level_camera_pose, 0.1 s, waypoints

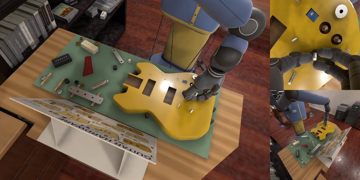R 311 658 381, -1 100 0, 96 1 29, 5, tips 0 -17 159, 15 16 160, -15 6 158. Base. Camera 716, 6 85 52, 100 -8 0
R578665345499600500596501529005t500500500i500500500m500500500 B500500500

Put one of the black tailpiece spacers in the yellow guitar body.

R578664345499600500596501529014t500495500i500505500m500506500
